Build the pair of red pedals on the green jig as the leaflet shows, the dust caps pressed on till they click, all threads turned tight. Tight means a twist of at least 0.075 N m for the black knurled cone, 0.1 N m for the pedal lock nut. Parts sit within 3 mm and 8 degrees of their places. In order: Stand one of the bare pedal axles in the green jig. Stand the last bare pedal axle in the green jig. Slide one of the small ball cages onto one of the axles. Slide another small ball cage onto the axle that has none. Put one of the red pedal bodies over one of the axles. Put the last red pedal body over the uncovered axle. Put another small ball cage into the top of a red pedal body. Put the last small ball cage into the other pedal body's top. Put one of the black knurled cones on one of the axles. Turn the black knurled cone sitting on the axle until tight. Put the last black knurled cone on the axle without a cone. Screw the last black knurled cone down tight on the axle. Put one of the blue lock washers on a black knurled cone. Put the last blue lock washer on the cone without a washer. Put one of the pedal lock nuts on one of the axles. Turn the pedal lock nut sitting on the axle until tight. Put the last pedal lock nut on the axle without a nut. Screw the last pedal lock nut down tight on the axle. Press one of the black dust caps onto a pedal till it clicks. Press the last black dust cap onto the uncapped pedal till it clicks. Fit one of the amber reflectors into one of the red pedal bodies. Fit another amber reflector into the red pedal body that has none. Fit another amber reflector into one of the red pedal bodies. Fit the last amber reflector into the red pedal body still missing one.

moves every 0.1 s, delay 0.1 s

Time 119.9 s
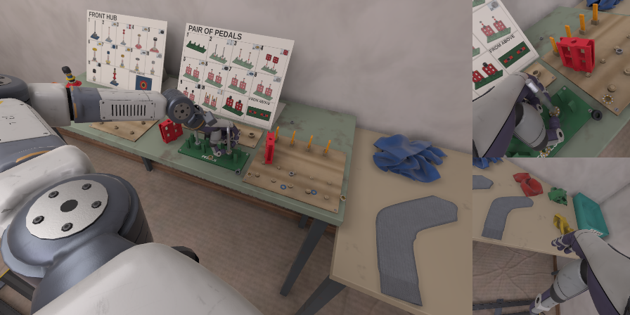C546 R642569208500600500574500567096t515488623i521606624m504606625r487607622l472604602e589543120 L493626377521596480430500428014t518474607i517433608m506456570r490460561l479461555e400553327 E547546

Lm500500503
Lm500500502r500500502l500500503
Lr500500502
hold
Re500499500 L500498500e499504499
L499487501500500501500
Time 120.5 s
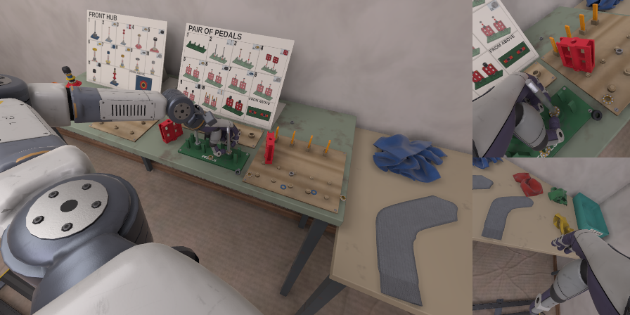C546 R642569208500600500574500567096t515488623i521606624m504606625r487607622l472604602e589543120 L493625377521596480430500428014t518474607i517433608m506457574r490460566l479461559e400553327 E547546

L499473501501500502500
L499460500503500504500
L500452500505500505500
L500456500505502505500
L500466500505506505500t499501500i499498500
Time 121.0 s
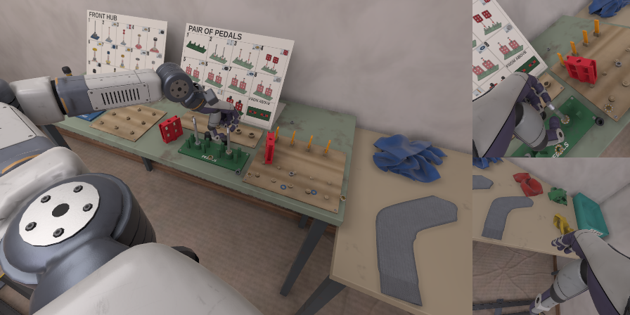C546 R642569208500600500574500567096t515488623i521606624m504606625r487607622l472604602e589543120 L492606377514598486430500429014t518474607i517433608m506457574r490460566l479461559e398553325 E547546

L499481500503512503500
L499491499502516502500i500499500
L498496499502518501500
L498497499502519501500
L497497500502519501500
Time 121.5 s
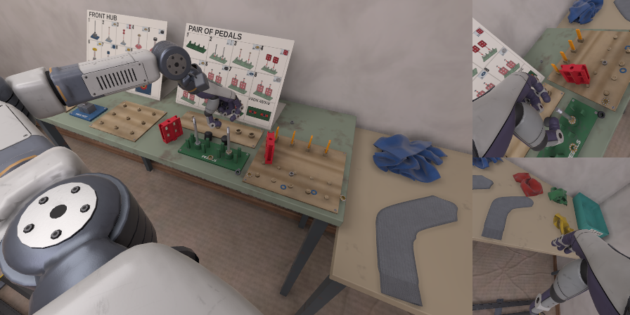C546 R642569208500600500574500567096t515488623i521606624m504606625r487607622l472604602e589543120 L491600377506599488411500454016t517475607i517431608m506457574r490460566l479461559e399553326 E547546

L498497500502519501500
L498497499502519501500
L498498499502519501500
L497498499503518501500
L497497499503519501500
